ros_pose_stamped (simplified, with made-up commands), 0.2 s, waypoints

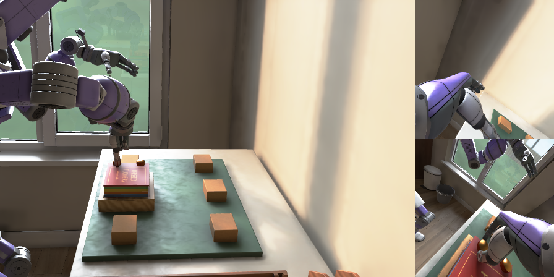R 429 -123 105, 0 0 -100, 9 100 0, 15, tips 14 26 124, 15 68 126, 7 44 67, -10 42 59. L 504 267 309, 40 -80 -45, -90 -44 0, 96, tips 15 12 123, 21 -106 124, 4 -106 125, -13 -107 122. Base. Camera 262 -1482 625, 30 90 -31, 95 -30 5
right_pose: {position: {x: 0.4290, y: -0.1234, z: 0.1049}, orientation: {x: 0.044, y: 0.999, z: -0.001, w: 0.001}}
right_gripper: {position: 0.0150}
right_thumb: {thumb_x: 0.0144, thumb_y: 0.0260, thumb_z: 0.1240}
right_index: {index_x: 0.0153, index_y: 0.0683, index_z: 0.1255}
right_middle: {middle_x: 0.0067, middle_y: 0.0436, middle_z: 0.0666}
right_ring: {ring_x: -0.0098, ring_y: 0.0420, ring_z: 0.0592}
left_pose: {position: {x: 0.5036, y: 0.2671, z: 0.3094}, orientation: {x: 0.723, y: -0.448, z: 0.446, w: 0.279}}
left_gripper: {position: 0.0960}
left_thumb: {thumb_x: 0.0150, thumb_y: 0.0120, thumb_z: 0.1231}
left_index: {index_x: 0.0211, index_y: -0.1056, index_z: 0.1242}
left_middle: {middle_x: 0.0040, middle_y: -0.1062, middle_z: 0.1253}
left_ring: {ring_x: -0.0126, ring_y: -0.1069, ring_z: 0.1215}
base: {forward: 0.0000, left: 0.0000, turn_left: 0.000}

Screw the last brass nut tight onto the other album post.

right_pose: {position: {x: 0.4293, y: -0.1239, z: 0.1051}, orientation: {x: -0.169, y: 0.986, z: 0.000, w: 0.001}}
right_gripper: {position: 0.0155}
right_thumb: {thumb_x: 0.0152, thumb_y: 0.0250, thumb_z: 0.1240}
right_index: {index_x: 0.0154, index_y: 0.0684, index_z: 0.1255}
right_middle: {middle_x: 0.0067, middle_y: 0.0429, middle_z: 0.0695}
right_ring: {ring_x: -0.0098, ring_y: 0.0410, ring_z: 0.0642}
left_pose: {position: {x: 0.5042, y: 0.2670, z: 0.3093}, orientation: {x: 0.723, y: -0.448, z: 0.446, w: 0.279}}
base: {forward: 0.0001, left: 0.0004, turn_left: 0.000}
